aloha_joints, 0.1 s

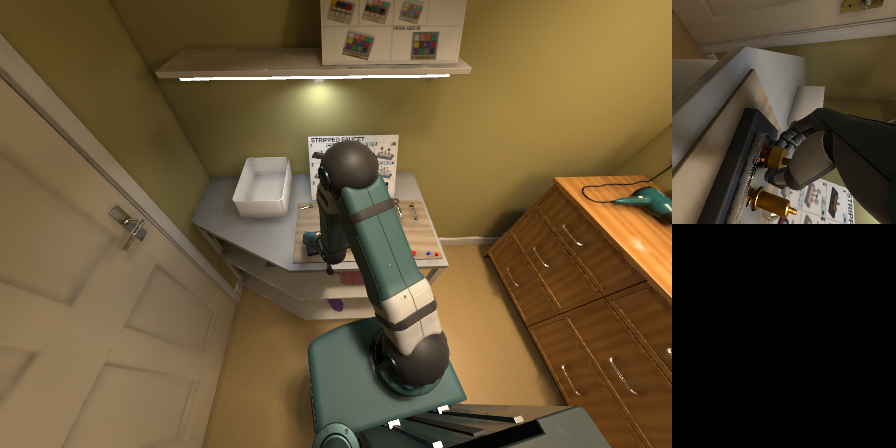R joints -16 43 133 -52 -58, 540 117 69, 60 -36 -72, 52 85 0, 32, tips 15 22 125, 23 69 126, 6 69 126. Torso joints 655. Base. Head -12 52. Camera 13 157 821, 61 -13 -78, -21 -98 0
[-0.280, 0.756, 2.323, -0.902, -1.015, 0.33, 0.015, 0.022, 0.125, 0.023, 0.069, 0.126, 0.006, 0.069, 0.126, 0.655, 0.000, 0.000, 0.000, -0.211, 0.900]

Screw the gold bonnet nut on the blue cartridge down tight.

[-0.273, 0.737, 2.308, -0.825, -0.956, 0.18, 0.015, 0.027, 0.124, 0.023, 0.064, 0.126, 0.007, 0.068, 0.125, 0.655, 0.000, 0.000, 0.000, -0.211, 0.900]
